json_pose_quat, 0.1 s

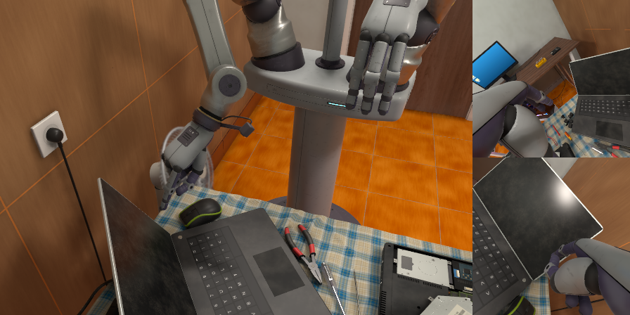R 569 -127 128, -1 -10 -99, 94 -33 2, 0, tips 36 86 104, 29 124 133, 6 28 83, -11 24 77. L 503 202 427, 0 0 -100, -100 -4 0, 106, tips 17 12 136, 28 -115 137, 5 -116 138, -18 -116 134. Camera 1082 288 703, -70 -39 -60, -48 88 -2
{"right": {"position": [0.569, -0.127, 0.128], "rotation": [0.039, 0.815, 0.577, -0.035], "gripper": 0.000, "thumb": [0.036, 0.086, 0.104], "index": [0.029, 0.124, 0.133], "middle": [0.006, 0.028, 0.083], "ring": [-0.011, 0.024, 0.077]}, "left": {"position": [0.503, 0.202, 0.427], "rotation": [0.001, 0.722, -0.691, 0.000], "gripper": 0.106, "thumb": [0.017, 0.012, 0.136], "index": [0.028, -0.115, 0.137], "middle": [0.005, -0.116, 0.138], "ring": [-0.018, -0.116, 0.134]}}

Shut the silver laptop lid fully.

{"right": {"position": [0.590, -0.139, 0.169], "rotation": [0.026, 0.818, 0.574, -0.033], "index": [0.029, 0.124, 0.132], "middle": [0.005, 0.027, 0.084]}, "left": {"rotation": [0.000, 0.722, -0.692, 0.000]}}
